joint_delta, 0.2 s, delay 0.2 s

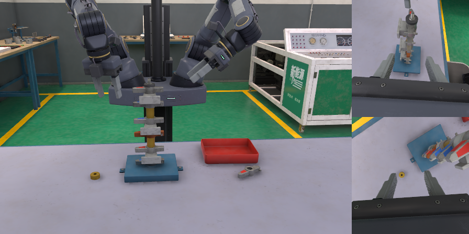R joints 0 51 14 56 -21 88 39, 578 -155 286, -19 14 -97, 41 91 5, 55. L joints 3 39 -2 74 33 72 75, 565 113 338, 2 -77 -64, -100 -3 0, 62. Torso joints 498. Base. Camera 1557 -2 548, -94 6 -33, 6 100 0

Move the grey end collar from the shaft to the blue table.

R509529506396598625611500 B500500500
